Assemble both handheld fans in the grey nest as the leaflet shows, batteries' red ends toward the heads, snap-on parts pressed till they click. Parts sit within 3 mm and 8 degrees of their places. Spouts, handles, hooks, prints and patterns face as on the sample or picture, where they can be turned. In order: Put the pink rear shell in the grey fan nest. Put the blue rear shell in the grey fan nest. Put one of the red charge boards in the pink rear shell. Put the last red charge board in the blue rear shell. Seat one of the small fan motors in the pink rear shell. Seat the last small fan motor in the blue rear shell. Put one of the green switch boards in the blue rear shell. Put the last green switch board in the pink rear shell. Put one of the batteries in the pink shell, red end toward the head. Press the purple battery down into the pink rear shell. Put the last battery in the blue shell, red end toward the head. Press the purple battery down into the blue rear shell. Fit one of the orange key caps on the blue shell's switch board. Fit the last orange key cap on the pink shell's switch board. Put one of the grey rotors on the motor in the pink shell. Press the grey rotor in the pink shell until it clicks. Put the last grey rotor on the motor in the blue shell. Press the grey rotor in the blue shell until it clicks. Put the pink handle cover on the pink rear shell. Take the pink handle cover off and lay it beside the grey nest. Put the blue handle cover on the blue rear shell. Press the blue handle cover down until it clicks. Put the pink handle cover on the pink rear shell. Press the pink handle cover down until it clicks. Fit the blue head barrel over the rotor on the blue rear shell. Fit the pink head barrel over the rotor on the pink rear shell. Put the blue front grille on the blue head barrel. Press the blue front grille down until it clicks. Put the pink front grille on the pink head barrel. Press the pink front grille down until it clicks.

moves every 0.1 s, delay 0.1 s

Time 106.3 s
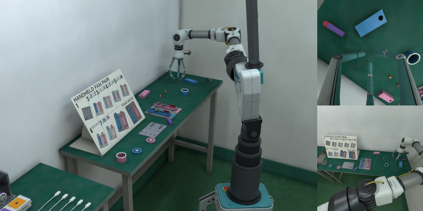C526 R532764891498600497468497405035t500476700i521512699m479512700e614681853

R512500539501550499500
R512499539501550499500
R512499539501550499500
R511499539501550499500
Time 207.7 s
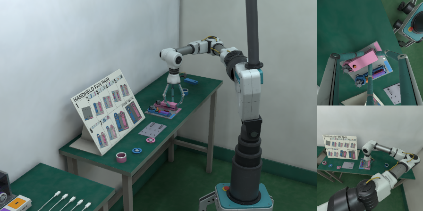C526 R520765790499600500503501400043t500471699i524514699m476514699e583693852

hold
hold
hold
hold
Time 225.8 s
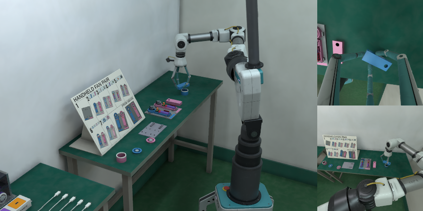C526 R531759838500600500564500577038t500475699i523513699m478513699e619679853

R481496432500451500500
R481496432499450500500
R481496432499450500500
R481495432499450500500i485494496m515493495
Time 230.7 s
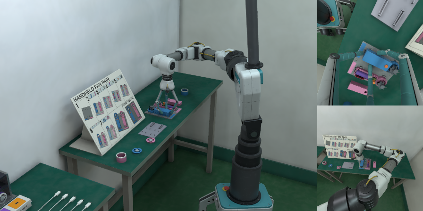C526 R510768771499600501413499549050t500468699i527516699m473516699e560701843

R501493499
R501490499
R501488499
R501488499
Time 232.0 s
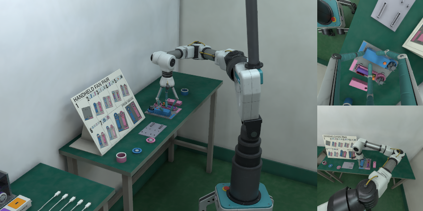C526 R510763771499600501413499549034t500478700i521512699m479512699e560699843

R495499502t500505500i492495500m504497500
R494499503t500504500i496498500m504497500
R494498503i499500500m502499500
R493498503t500507498i494497498m508496498
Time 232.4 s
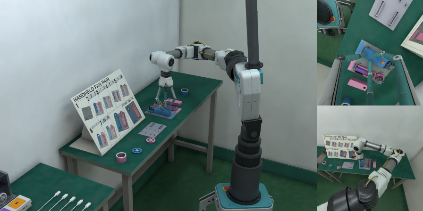C526 R507763772499600501413499549019t500485700i514508699m486508699e559699843

R493499503t500501500i499500500m501500500
R493499503500500500500i500500501m500500501
R494499503m498501501
R495499502t500499500
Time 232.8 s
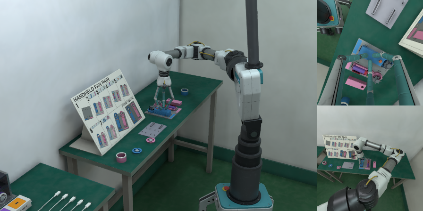C526 R505763773499600501413499549015t500486699i512507699m487507700e559700843

R497499501
R498499500499500500500
R499501500
R500502500
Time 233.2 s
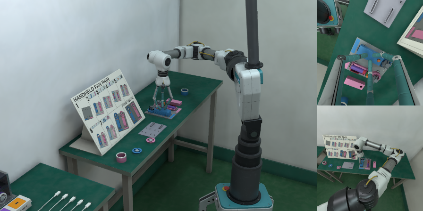C526 R504763774500600500413500549016t500486699i512507700m487507700e559700843

R501504499
R501504499
R501505499
R501506499
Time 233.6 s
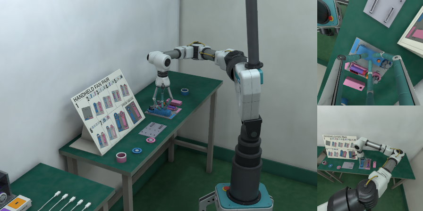C526 R504764774499600500413500549016t500486699i512507699m487507699e559700843

R501508499
R501510499
R501512499
R501513499t500502499i497498499m503498499
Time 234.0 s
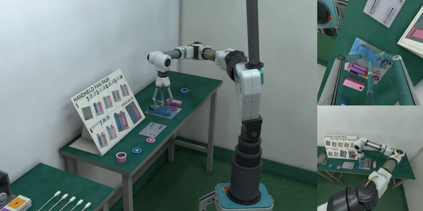C526 R504765774499600499413499549016t500486699i512507699m487507699e559700843

Rt500506498i492495497m508495497
Rt500511497i486492495m514492496
Ri487492496m513493496
R499510501501500500500
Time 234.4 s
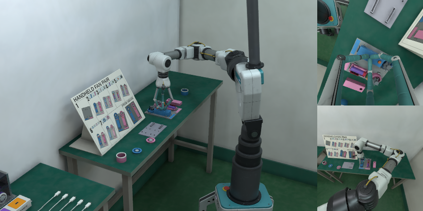C526 R505766773500600499413500549000t500491696i504502696m495501696e559701843

Ri494497498m505498498
Rt500504500i497499499m503500499
R498507501t500502501i499500500m501501500
R498502501t500501501i500501501m500502501
R499495502
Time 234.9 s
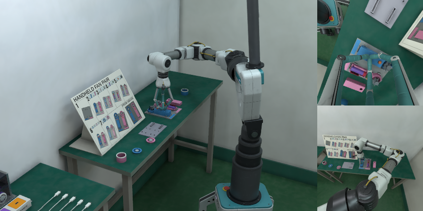C526 R504765773500600499413501549000t500491696i504502696m495501696e559701843

R501486504t500501501i500501501m500502501
R507482510t500499501i502502501m498502501
R515483519t500490502i510506502m490506502
R523490530t500481502i519511502m482510502
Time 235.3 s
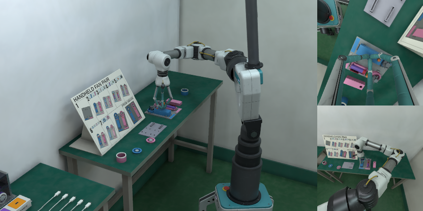C526 R505762776500600500413500549005t500489698i507504698m493504698e562699844

R530497540t500481501i519511501m482511501
R535501547
R537503551m495503500
R537503551500499500500
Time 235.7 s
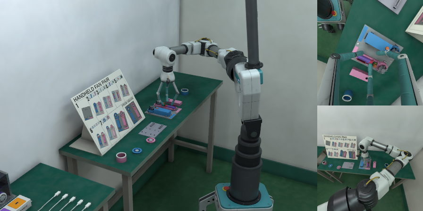C526 R514761789500600500413500549050t500468699i527516699m473516699e581693852

R536503549
R531503543
R524504533e546484503
R516506522
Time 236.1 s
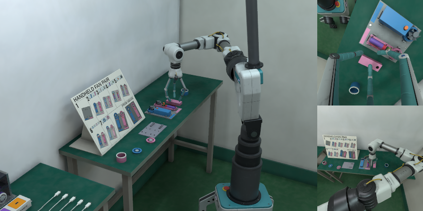C526 R525763804499600500412500548051t500468699i528516699m472516699e601685854

R509508512
R505508505
hold
hold
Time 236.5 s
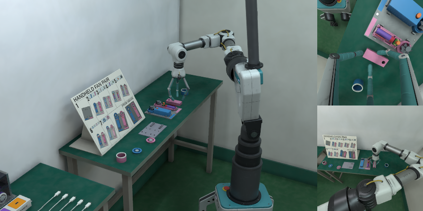C526 R528765809500600500412500548051t500468699i528516699m472516699e605684854

R501500499
hold
hold
R501502499
R501505499
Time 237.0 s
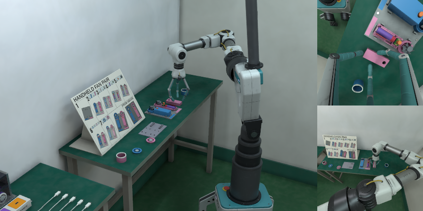C526 R528766809500600500412500548051t500468699i528516699m472516699e605684854

R500510500500499500500
R500513500
R500513501
R501511500501499500500
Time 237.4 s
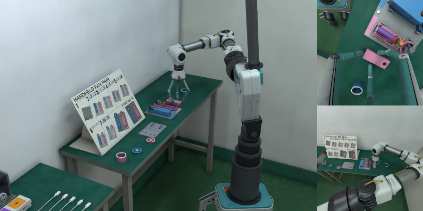C526 R528769809500600500412500548051t500468699i528516699m472516699e604684854

R501506500
hold
hold
Rt500502500i498499500m502499500
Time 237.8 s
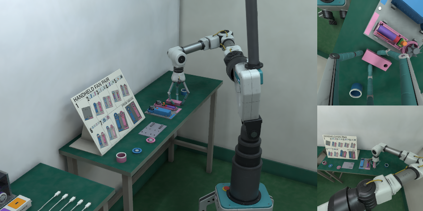C526 R528772810500600500412500547051t500468699i528516699m472516699e604685854

Rt500505500i496498500m504498500
hold
Rt500505500i496498500m504498500
Rt500505500i496498500m503498500
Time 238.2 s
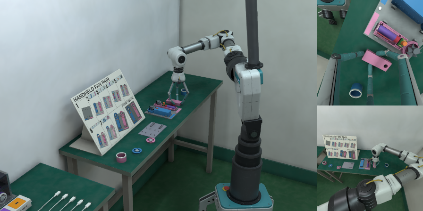C526 R528772810500600500412500547042t500473699i524514699m476514699e603685854

Rt500501500i500499500m500499500
Rt500503499i495496499m506496499
Rt500507498i489494497m511494497
Rt500511497i486492496m514492496
Ri486493496
hold
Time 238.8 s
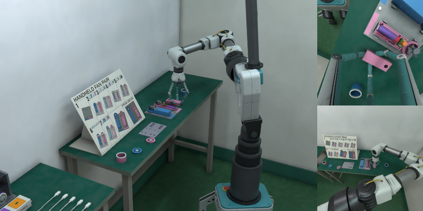C526 R528772810500600500412500547038t500476699i523513699m478513699e603685854

Rm514493496
Rt500508498
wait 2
R501496499
R500493498
R500490496
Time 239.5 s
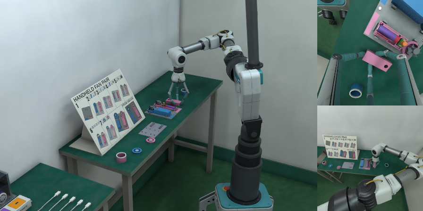C526 R528772810500600500412500547038t500476699i523513699m478513699e604685854

R499488493
R496482486
R493474480
R490466473i486494496m514494496
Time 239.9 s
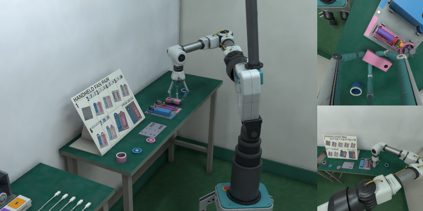C526 R527767807500600500412500547038t500476699i523513699m478513699e601685854

R489463468500499500500
R488466465
R488474466
R490488470
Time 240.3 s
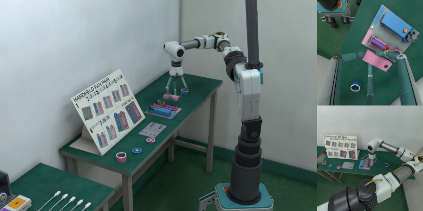C526 R523757797500600500411500546038t500476699i523513699m478513699e590689853

R492503475
R495516482
R497523489
R499521494
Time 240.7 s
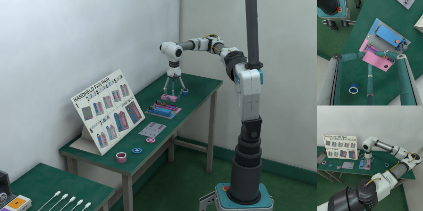C526 R520758790500600500411500546038t500476699i523513699m478513699e582692852

R501516498
R501509499
R501504499i485495496m515494496
R501502499
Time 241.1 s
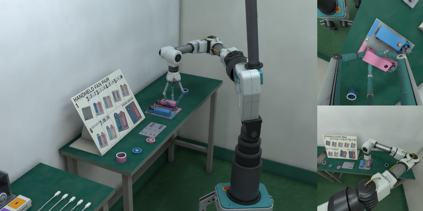C526 R520763789500600500411500546038t500476699i522513699m478513699e582693852

hold
R501500499
hold
hold
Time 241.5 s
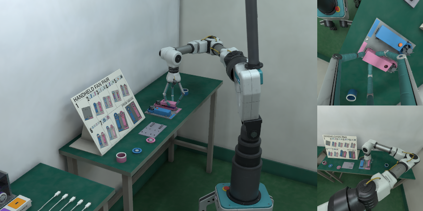C526 R520764789500600500411500546038t500477699i522514699m478513699e582693852

R502499499500500501500
R502500499501500503500
R502502499
R502504499t500507498m516495495
R501506499
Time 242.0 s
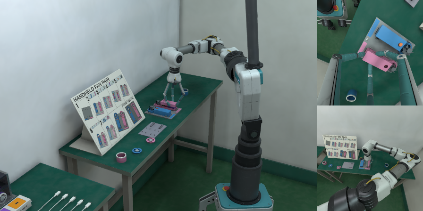C526 R520765789498600501411497546038t500477699i522514699m478513699e583693852

R501507499
R501507499
R501506499
hold
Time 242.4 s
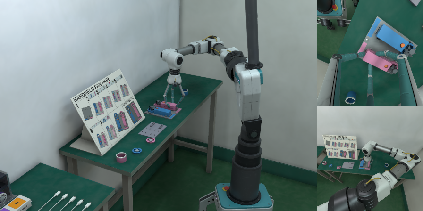C526 R520767789497600501411497546038t500477698i522514699m478514699e584693852

hold
hold
Rt500504499i488496497m511496497
Rt500501500i496499499m504499499
Rt500499500i501500500m499500500
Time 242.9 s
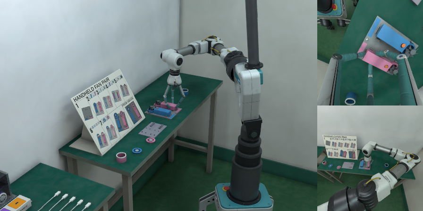C526 R520768789497600501411497546039t500476699i523514699m477514699e584693852

Rt500499500i501501500m499501500
Rt500498500i501501500m499501500
Rt500498500i502501500m499501500
Rt500497500i503502500m498502500
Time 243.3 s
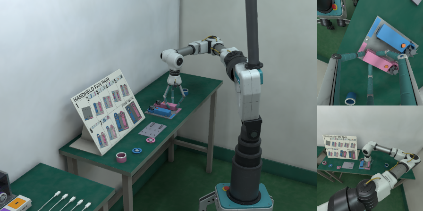C526 R520768789497600501411497546044t500474699i525515699m475515699e584693852

Rt500497500i502501500
Rt500497500m498500500
Rt500497500
hold
R501498498t500498501i501500500
hold
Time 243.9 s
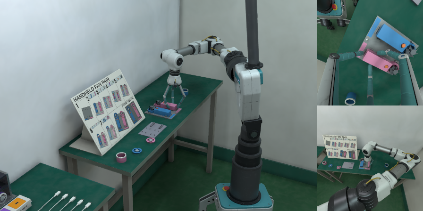C526 R520768789497600501411497546050t500468699i527516699m473516699e584693852

R501496499
R501493499
R501490499
R501487499
R500488499
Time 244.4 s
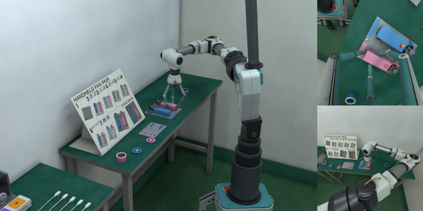C526 R520766789497600501411497546051t500468700i528516699m473516699e584693852

R500489499
hold
hold
hold
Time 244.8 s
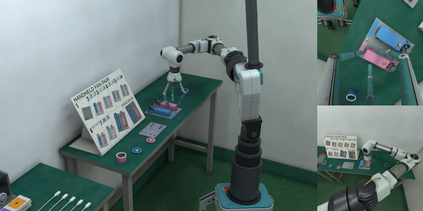C526 R520763789497600501411497546051t500468700i528516699m473516699e583693852

hold
Rt500503500i498499500m502499500
R500499500t500509500i493496500m506496500
R498499500t500512500i490494500m510494500
R497499501500500499500t500512500i490494500m510494500
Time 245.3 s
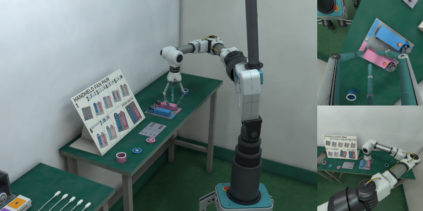C526 R520763789497600501411497546039t500475700i523514699m477513699e583693852

R495499502t500505500i491495500m508495500
R494499503t500505500i496497500m504498500
R493499503
R493498503500500499500t500507498i494496498m506497498
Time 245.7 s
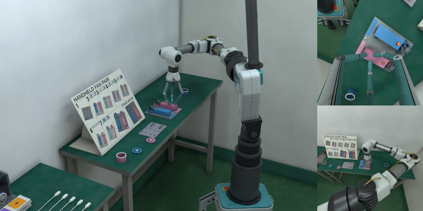C526 R518763790498600501411498546019t500483700i513508699m486508699e582693852

R493498503t500502500i498499500m501499500
R492499503t500498501i500501501
R493499503t500497501e499497500
R494499502499500500500m499501501
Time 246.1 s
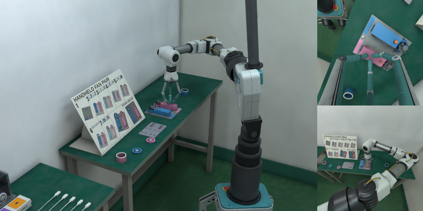C526 R515763792499600501411499546014t500486700i512507700m488507699e580694851

Ri501500500
R498499501
R499501500
R500503500
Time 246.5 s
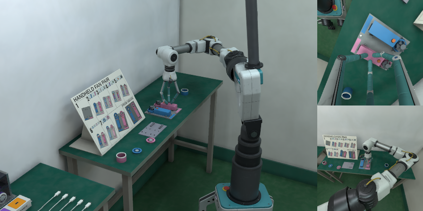C526 R514763792500600500411500546016t500486700i513507700m487507700e580693851

R501504499
R501504499
R501505499
R501507499
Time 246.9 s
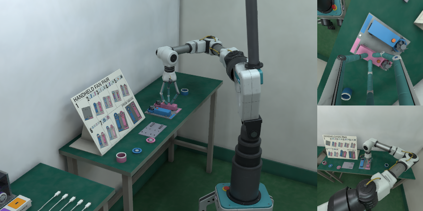C526 R514764792499600500411500546016t500486700i513507700m487507699e580693851

R501508499
R501510499
R501512499
R501513499
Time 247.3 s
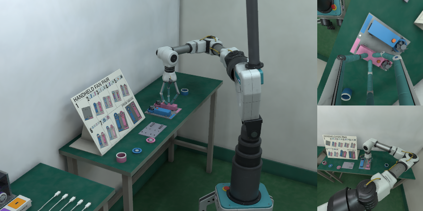C526 R514764792499600500411499546016t500486699i512507699m487507699e580693851

Ri499499500
R500513500t500504499i494496498m506496498
R500513500500500499500t500508497i489493496m511493496
Rt500511497i486491495m515491495
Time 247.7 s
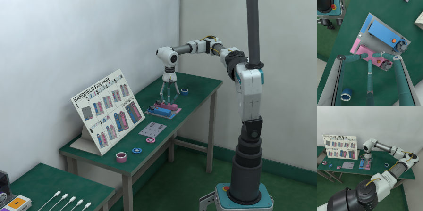C526 R514765792499600500411500546012t500487698i510506698m489507698e580693851

hold
R498510501t500508499
R498507501501500501500t500506500i495499499m505499499
R498502501i496500499m504500499
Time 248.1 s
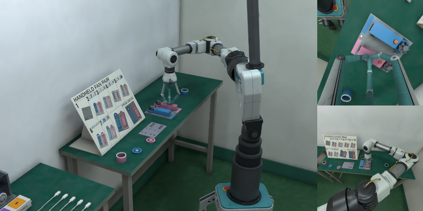C526 R515766792501600499411501546000t500490696i504501696m495501696e580694851

R498495502t500505500i497500499m503500499
R499486504501502501500t500503500i498501500m502501500
R504481510501504501500t500499500i500501500m499501500
R511481517500508501500t500489502i510506502m490506502
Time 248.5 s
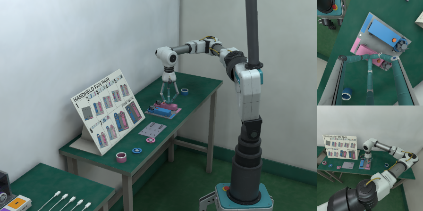C526 R514763794500600500412500547001t500492697i505503697m494503697e581693852

R516488527500513501500t500478503i521512503m480512503
R520495537500518500500t500478502i522513502m479513502
R523499544500521500500
R525500547500522500500t500495500i506504500
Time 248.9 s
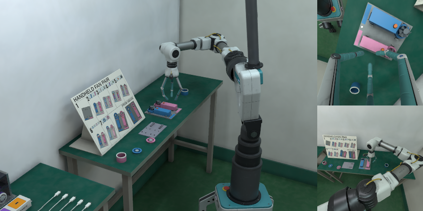C526 R520760804500600500421500562052t500467700i528516699m472516699e594688854

R526500549500522500500
R526500550501523500500
R525500550500523500500e546484496
R525500549500523500500
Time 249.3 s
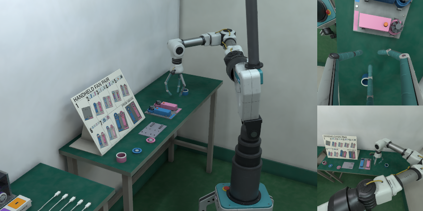C526 R528761821500600500440500580055t500466700i530517699m471517699e610681854

R525500549500523500500
R525500549501523500500
R525500547501522500500
R523501543501520500500
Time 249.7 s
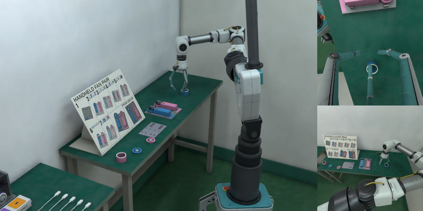C526 R536761837500600500462500593055t500466700i530517699m471517699e623676851

R519500535500516500500e521494494
R513500525500512500500e514499497
R508500515e507499498
R504502507e502501500
